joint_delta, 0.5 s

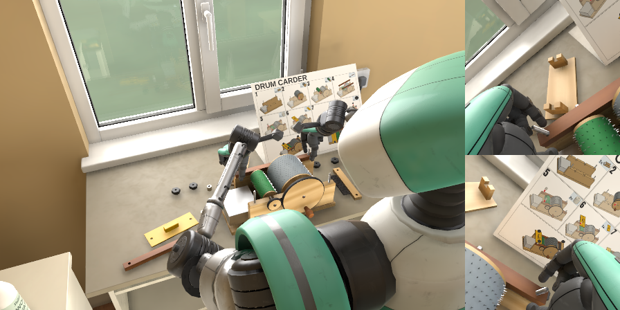R joints 82 42 -88 88 50 -62 58, 608 -164 959, 0 -1 -100, 100 -2 0, 17, tips 15 24 124, 15 69 125, 7 43 74, -10 41 66, -21 39 60. L joints 50 17 -43 85 18 -82 39, 603 79 956, 0 1 -100, -100 -1 0, 17, tips 15 -25 124, 15 -70 126, 7 -44 74, -10 -40 66, -21 -39 60. Torso joints 318. Base. Camera -215 331 1655, 77 -22 -59, -31 -95 -5

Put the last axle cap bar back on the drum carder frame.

R500500500500500500500501t500500500i500500500m500500500r500500500l499500499 L531496517518517452489501t500500500i500500500m500500500l500500500 B500500500
